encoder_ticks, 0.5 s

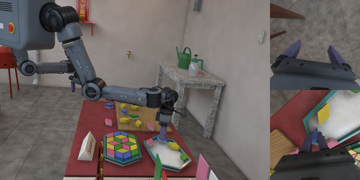R joints 12 18 67 76 -32 -98 -147, 285 -689 807, 0 0 -100, -93 -36 0, 25. L joints 13 -3 -14 80 5 -93 9, 497 139 763, 0 0 -100, 0 100 0, 94. Torso joints 462. Base. Camera -658 -1090 1340, 81 51 -30, 56 -82 11
2185,2253,2812,2912,1680,931,372,25,2194,2015,1887,2961,2110,985,2150,94,462,0,0,2048

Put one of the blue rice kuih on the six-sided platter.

2178,2255,2806,2898,1682,949,376,40,2194,2015,1887,2961,2110,985,2150,94,462,0,0,2048
